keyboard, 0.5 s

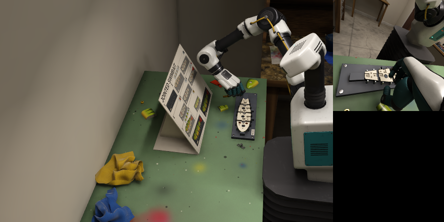R 245 1151 1522, 20 98 3, 72 -13 -68, 12, tips 17 28 106, 17 66 108, 6 43 74, -10 40 66, -21 39 59. Base. Camera 1226, -3 63 78, 100 5 0

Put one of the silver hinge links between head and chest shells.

> d11 r6 w109 k4 q17 j4 x1
